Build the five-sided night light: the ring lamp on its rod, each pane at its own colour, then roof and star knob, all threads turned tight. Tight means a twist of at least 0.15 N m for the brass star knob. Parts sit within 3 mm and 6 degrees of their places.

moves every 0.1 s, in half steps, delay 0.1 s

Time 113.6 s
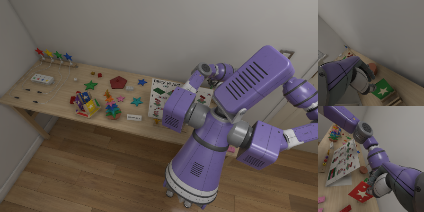C554 R632705424495600506437493577000t515540624i524553626m506554625r490543556e689677343 L609759483493600505581509442012t515467624i523440625m507439625r490460566e566689440

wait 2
L497520502500494500500
L494540505500490500500
L495544504
L498532501
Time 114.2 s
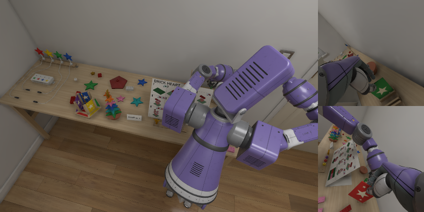C554 R632705424495600506437493577000t515540624i524553626m506554625r490543556e689677343 L608763483493600505583509445012t515467624i523440625m507439625r490460566e567692439

L499518498
hold
hold
hold
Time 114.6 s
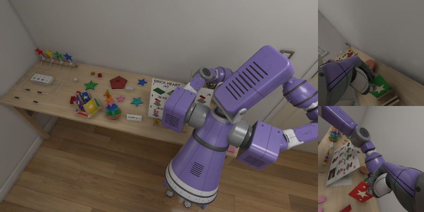C554 R632705424495600506437493577000t515540624i524553626m506554625r490543556e689677343 L608768483493600505583509445012t515467624i523440625m507439625r490460566e568695438

Lt500495500i500504500m500506500
hold
Lt500495500i500505500m500506500
Lt500495500i500505500m500506500
Lt500495500i500505500
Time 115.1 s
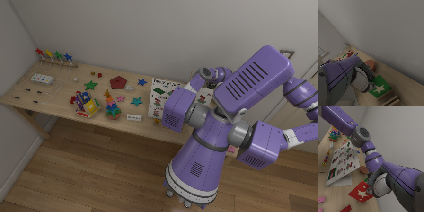C554 R632705424495600506437493577000t515540624i524553626m506554625r490543556e689677343 L608768483493600505583509445001t515462625i524445625m507446626r490460566e568695438

Lt500499499i500502500m499502499
Lt501494498i499501499m499503498r500500499
Lt501489496i499503498m499505497r500500497
L501482502
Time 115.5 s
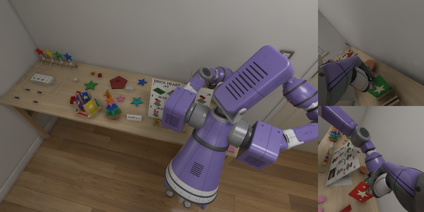C554 R632705424495600506437493577000t515540624i524553626m506554625r490543556e689677343 L608768483493600505583509445000t515462625i523446625m506447626r490460566e568695438

L501450502t501489496i499504498m500506497r500500497
L500418500r500500497e484444515
L499400498e481434515
Rt502510497i498494498m500494497 L500392500r500500497e483438511
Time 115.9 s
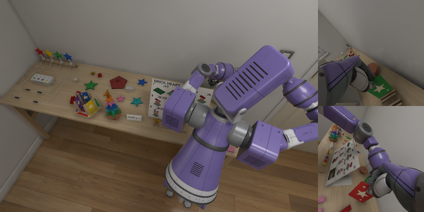C554 R632705424495600506437492577000t515540624i524553626m506554625r490543556e689677343 L608755483493600505583509445000t515460624i523446625m507447626r490460561e566689440

L500392500e485442507
L493394501500504500500r500499497e478434507
L480396498498512501500
L466410496498524501500e440428514
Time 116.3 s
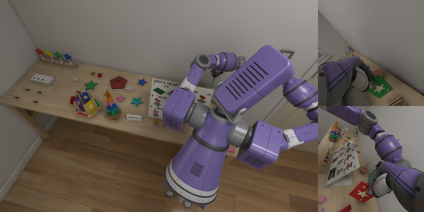C554 R633706424495600506437492577000t515540624i524553626m507554625r490543556e689677343 L607733483493600505582509443000t515460624i523446625m507447626r490459558e562675442

Re500500500 L455430494500532500500m499506497r500499498e423424512
L448446495499536498500e415422505
L447454493497536500500e414436501
L447454493498538501500e410452499
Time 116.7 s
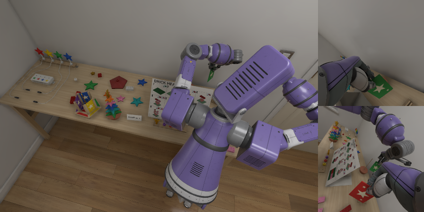C554 R632706424495600506437493577000t515540624i524553626m507554625r490543556e689677343 L597718482495600506567508426000t515460624i523446625m507447626r490458556e547660445

L447454493498538501500e406466497
L445456495497536500500e404476494
L447454493497536500500
L447452493500538500500
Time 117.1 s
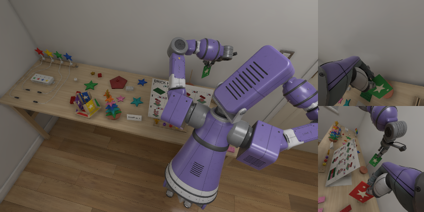C554 R632705424495600506437492577000t515540624i524553626m507554625r490543556e689677343 L584707481497600507541507409000t515460624i523446625m507447626r490458556e522651443

L448454495500538500500
L448454495497538500500
L447454493497536500500
L445454495500538500500e412530478
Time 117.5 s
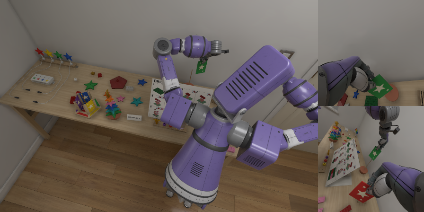C554 R632705424495600506437492577000t515540624i524553626m507554625r490543556e689677343 L575699479499600507518507402000t515460624i523446625m507447626r490458556e507650440

L445454495500538500500e417540478
L448456495498536501500e428544480
L452458494497534500500e441540480
L459466496498530501500
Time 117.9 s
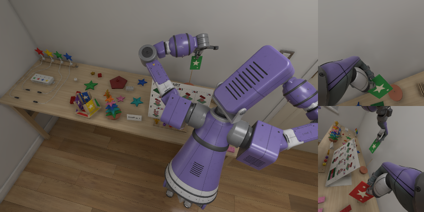C554 R632705424495600506437492577000t515540624i524553626m507554625r490543556e689677343 L564689478500600507491507401000t515460624i523446625m507447626r490458556e490657436

L468474497500522500500
L480482498500514500500
L492492499
L498496501500502500500
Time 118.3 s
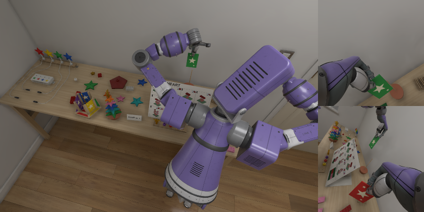C554 R632705424495600506437493577000t515540624i524553626m507554625r490543556e689677343 L558684478501600506477507403000t515460624i523446625m507447626r490458556e482662432

hold
L500500500
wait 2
Lt500490497i500503499r500499500
B499502499
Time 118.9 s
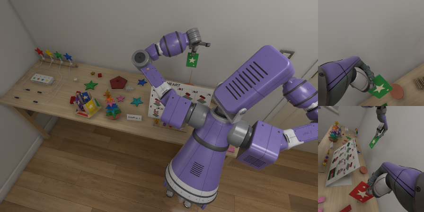C554 R632705424495600506437493577000t515540624i524553626m507554625r490543556e689677343 L558684478502600506476507403000t515460624i523446625m507447626r490458556e482662432

B497503498
B496505498
B495507497
B493509496
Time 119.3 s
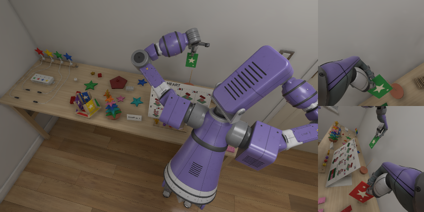C554 R631705423495600506437492577000t515540624i524553626m507554625r490543556e687677341 L557684477502600506476507403000t515460624i524446625m507447626r490457556e480662432

R498500501 B492510495
B490511495
B489513494
B488515493
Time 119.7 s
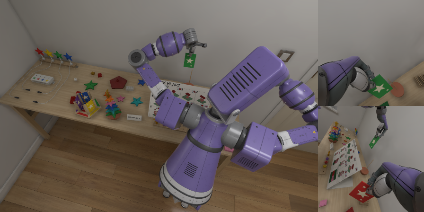C554 R626705421495600506438492578000t515540624i524553626m507554625r490543556e681677338 L553684476502600506474506404000t515460624i524446625m507447626r490457556e475662432

B487517492
B485518492
L497500500 B484519491
B484521490
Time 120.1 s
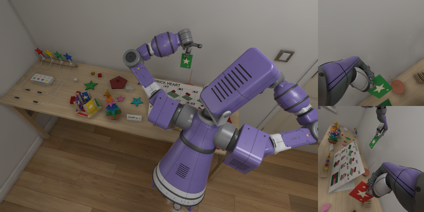C554 R618705418495600506440493580000t515540624i524553626m507554625r490543556e671677334 L546684475502600506472506404000t515460624i524446625m507447626r490457556e468662432

Rt502511496i499495498 B482523489
B481525489
B479526488
B478527488
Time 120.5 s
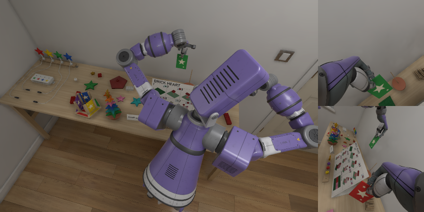C554 R610705414496600506442492581000t516540624i524553626m507554625r490543556e662677330 L540684473502600506469506405000t515460624i524446625m507447626r490457556e462662433

B477528487
B476530486
B476531486
B475532485
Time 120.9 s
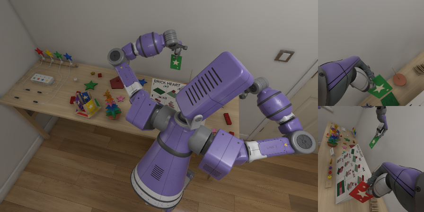C554 R598705410496600506446492584000t516540624i524553626m507554625r490543556e647677323 L530684471502600506466506406000t515460624i524446625m507447626r490457556e451662434

B474533485
B473535484
B472536484
B471536483
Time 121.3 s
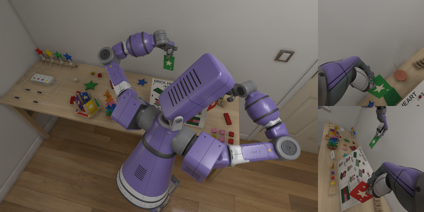C554 R583705405496600506450492586000t516540624i524553626m507554625r490543556e629677317 L518684470502600506461506408000t515460624i524446625m507447626r490457556e437662436

B471536483
B470538482
B469539482
B469539482
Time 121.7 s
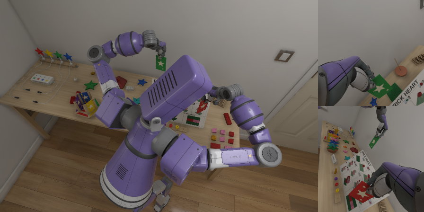C554 R567705401496600507454492589000t516540624i524553626m507554625r490543556e608677310 L506684469503600506457506410000t515460624i524446625m507447626r490457556e423662439

B468540482
B468541482
B468541481
B467542480
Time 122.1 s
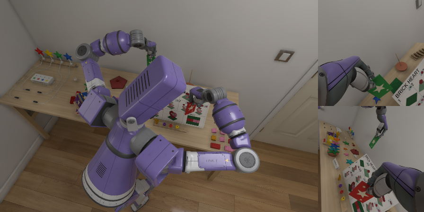C554 R547705397497600507459492591000t516540624i524553626m507554625r490543556e580677303 L490684468503600506451506413000t515460624i524446625m507447626r490457556e404662444

B467543480
B467542481
B466543481
B466542481
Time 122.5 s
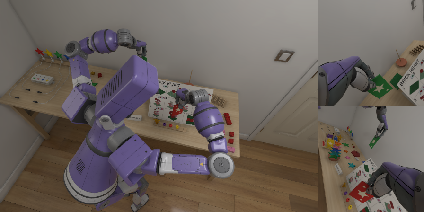C554 R528705394497600507465492593000t516540624i524553626m507554625r490543556e555677299 L474684469503600505446506416000t515460624i524446625m507447626r490457556e388662450

B466543480
B466543480
B466544480
B467543481
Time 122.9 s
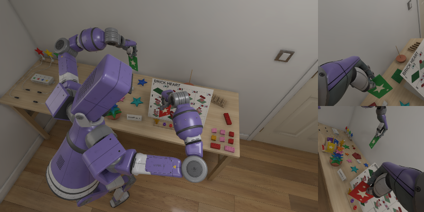C554 R511705392498600507470492595000t516540624i524553626m507554625r490543556e536677296 L461684470504600505442506419000t515460624i524446625m507447626r490457556e376662455

B467542480
B467542480
B467542481
B467542481
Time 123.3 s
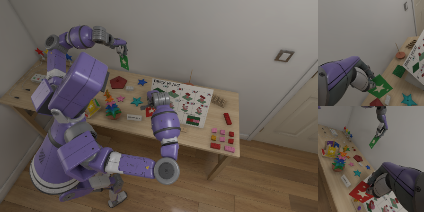C554 R489705392498600507476492597000t516540624i524553626m507554625r490543556e505677294 L445684472504600505437507423000t515460624i524446625m507447626r490457556e357662464

B467541481
B468541481
B468541481
B469540482
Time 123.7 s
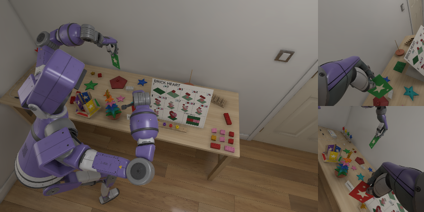C554 R473705392498600507481492598000t516540624i524553626m507554625r490543556e487677294 L433684475504600505433507426000t515460624i524446625m507447626r490457556e346662469

B469539482
B470538483
B471537483
B472536483
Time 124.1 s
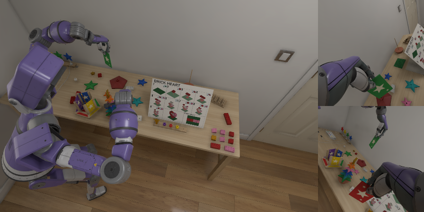C554 R453705394499600507486492599000t516540624i524553626m507554625r490543556e459677295 L418684479505600505429507430000t515460624i524446625m507447626r490457556e329662479

B471536483
B472535484
B473535484
B474533485
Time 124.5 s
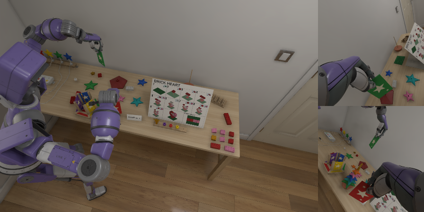C554 R437705396499600508491492599000t516540624i524553626m507554625r490543556e439677297 L406684482505600504426507433000t515460624i524446625m507447626r490457556e318662487

B475531486
B476530486
B477530486
B478528487
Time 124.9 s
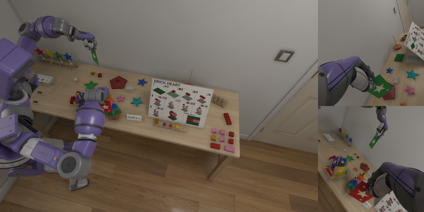C554 R424705398500600508495492600000t516540624i524553626m507554625r490543556e421677299 L397684486505600504423507437000t515460624i524446625m507447626r490457556e308662495

B479526488
B480524489
B482523489
B483522490
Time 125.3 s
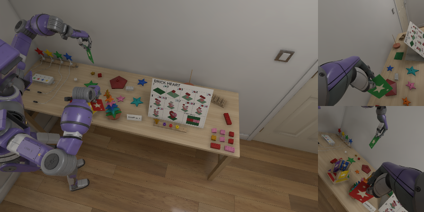C554 R413705401500600508499492600000t516540624i524553626m507554625r490543556e406677302 L388684489505600504421507439000t515460624i524446625m507447626r490457556e300662501

B484520491
B484519491
B486517492
B487516493
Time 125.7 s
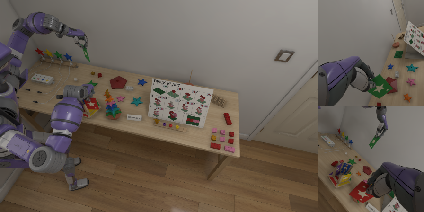C554 R405705403500600507501493600000t516540624i524553626m507554625r490543556e398677304 L383684492505600504420506441000t515460624i524446625m507447626r490457556e296662505

B489514494
B490513494
B491511495
B493509496
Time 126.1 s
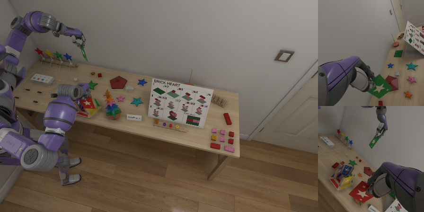C554 R399705404500600507503493600000t516540624i524553626m507554625r490543556e390677306 L378684494505600504418507442000t515460624i524446625m507447626r490457556e291662509

B494507496
B495506497
B497504498
B498502499
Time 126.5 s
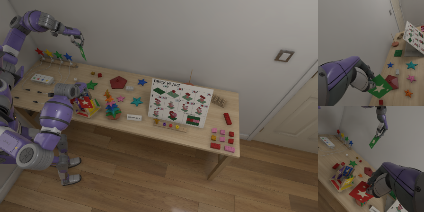C554 R396705405500600507504493600000t516540624i524553626m507554625r490543556e385677307 L376684495505600504418507443000t515460624i524446625m507447626r490457556e289662511

hold
hold
hold
hold
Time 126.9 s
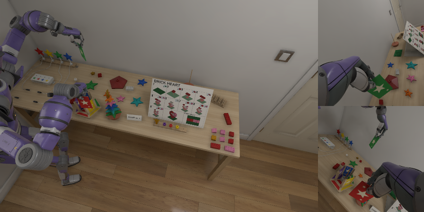C554 R396705405500600507504493600000t516540624i524553626m507554625r490543556e384677307 L376684495505600504418507443000t515460624i524446625m507447626r490457556e289662511

R476510524500506500500
R451520548500512500500
R435528563499516498500
R427532572499520498500
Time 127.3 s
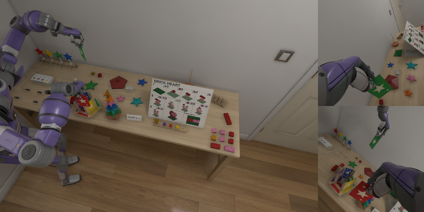C554 R388709413501600507511493599000t516540624i524553626m507554625r490543556e387676313 L376684495505600504418507443000t515460624i524446625m507447626r490457556e289662511

R424532575500520500500t502511496i499496499
R425532573501520502500e526488592
R429538571500520500500
R433544567500518500500
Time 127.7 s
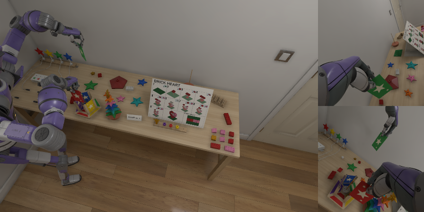C554 R374715427502600506523494597000t516540624i524554626m507554625r490543556e392675326 L376684495505600504418507443000t515460624i524446625m507447626r490457556e289662511

R448564551500514500500
R469574529501508502500
R484568512501504502500
R497548502e501528507
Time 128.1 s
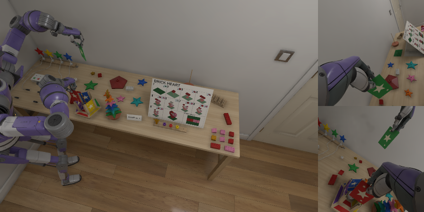C554 R364729436502600506532494595000t516540624i524554626m507554625r490543556e394680344 L376684495505600504418506443000t515460624i524446625m507447626r490457556e289662511

R500528500
R500514500
R500504500i498494498
hold
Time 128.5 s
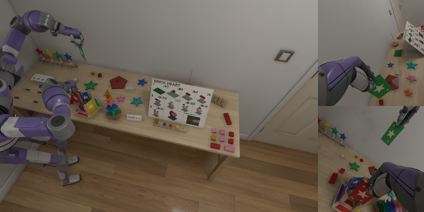C554 R364734436502600506532494595000t516540624i524554626m507554625r490543556e395684345 L376684495505600504418507443000t515460624i524446625m507447626r490457556e289662511

hold
hold
R500502497504498499500
R501504494509494498500
R499508493509494498500
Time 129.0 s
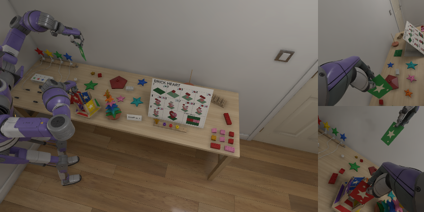C554 R364734436502600508531492595000t516540624i524554626m507554625r490543556e395685344 L376684495505600504418507443000t515460624i524446625m507447626r490457556e289662511

R500510497
R500512500
R500512500
R500512500
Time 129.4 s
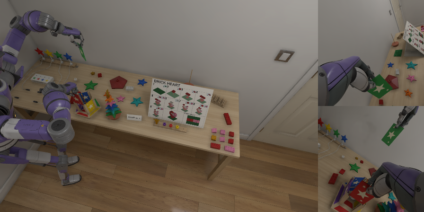C554 R364737436503599511529489595000t516540624i524554626m507554625r490543556e394688341 L376684495505600504418506443000t515460624i524446625m507447626r490457556e289662511

R500514500
R500514500
R500512500
R500508500
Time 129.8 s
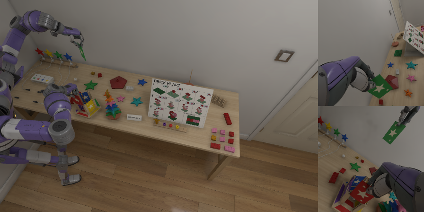C554 R364740436503599511529489595000t516540624i524554626m507554625r490543556e394690341 L376684495505600504418507443000t515460624i524446625m507447626r490457556e289662511

hold
Lt500489496m499507496
hold
hold
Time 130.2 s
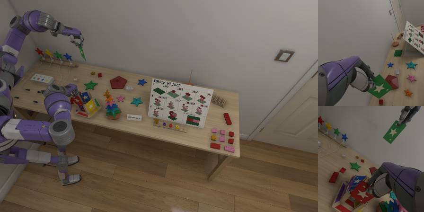C554 R364740436503599511529489595000t516540624i524554626m507554625r490543556e394691341 L376684495505600504418507443000t515460624i524446625m506447625r490457556e289662511

R500514500
R500538500
R500562500t500511496m499495498e494538499
R500572500e492544499
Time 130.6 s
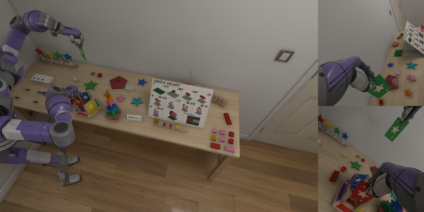C554 R364745436503599511529489595000t516540624i524554626m507554625r490543556e394693341 L376684495505600504418507443000t515460624i524446625m506448625r490457556e289662511

R500572500e490546497
R500568500e489544499
R500554500
R499542498
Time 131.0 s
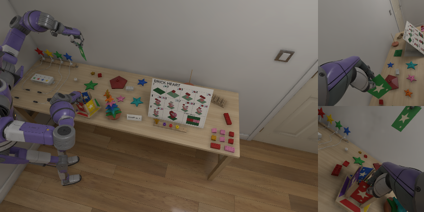C554 R364761436503599511529489595000t515540624i524554626m507554625r490543556e391704341 L376684495505600504418507443000t515460624i524446625m506448625r490457556e289662511

R500524500
R500510500
hold
hold
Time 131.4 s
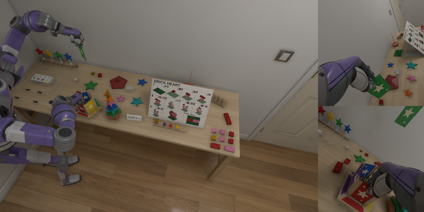C554 R364764436503599511529489595000t515540624i524554626m507554625r490543556e391707341 L376684495505600504418507443000t515460624i524446625m506448625r490457556e289662511

Rt501507498i500496499m499497499 L503522478
Rt500502500i500499500m500499500 L506544452
R502498499t500499500i500501500m500501500 L508560435
R502492499t500499500i499501500m500501500 L508566425
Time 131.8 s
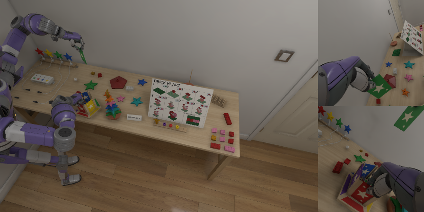C554 R364764436503599511529489595000t515539625i524555627m506554626r490543556e391707341 L377690489505600504418507443000t515460624i524446625m506448625r490457556e290662511

R500466500t500498499i499502499m500502499 L508570423500498500500
R500432500t500498500i499503500m500503500 L508568425e550492489
R502404499t500495500i500507500m500505500r500499502 L508570425
R505398491i500505500m500504500r500499505e515424493 L508570425
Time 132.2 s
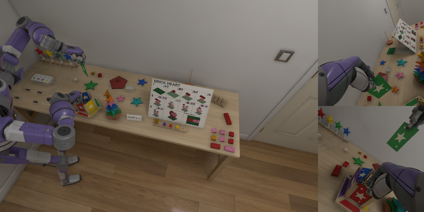C554 R364752435503599511529489595007t515537624i523559626m506558625r490543556e393699341 L379706471506600504418507443000t515460624i524446625m506448625r490457556e302662509

R523412467497502500500i501502499r500499505 L507578428
R542440440496502501500r500499505 L507578441
R557468420497502502500r500499505 L505582458m500506497
R562490411494502502500r500499504e474468386 L503580475e538530490
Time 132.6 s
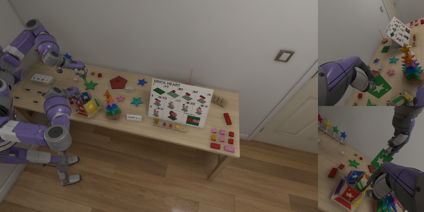C554 R372738424502600509530491595012t515534624i524561625m506560625r490541563e392687326 L380723458505600504418507443000t515460624i524446625m507448625r490457556e316666505

R562500411494502502500r500499503 L500564490e522522496
R563500412494502502500 L499546498
R564500410494502502500 L498526501
R564500410496502501500 L500512500
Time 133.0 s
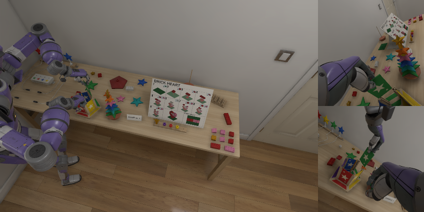C554 R384738408501600506532494595012t515534624i524561625m506560625r490540566e386683310 L380733457505600504418506443000t515460624i524446625m507447625r490457556e319670505

R565500408496502501500 L500504500500498500500
R564500410493502501500
R562500414e453490446
R555500421496502501500
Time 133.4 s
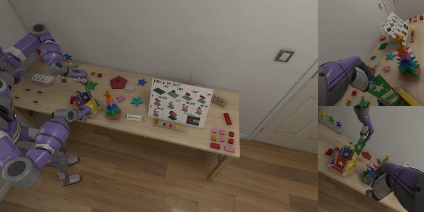C554 R397738388501600502533498594012t515534624i524561625m506560625r490540566e375682293 L380734457505600504419507442000t515460624i524446625m507447625r490457556e319671504

R545500437496502501500
R530500457
R517502476
R507502489
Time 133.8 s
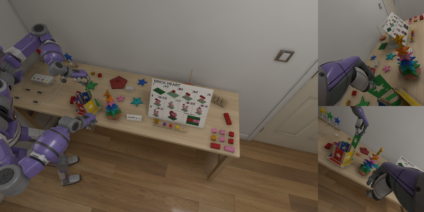C554 R405738376500600501534499594012t515534624i524561625m506560625r490540566e368682286 L380734457505600504419507442000t515460624i524446625m507447625r490457556e319671504

R503500498
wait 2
R500500500
L500500500500502500500
L500502500499510498500
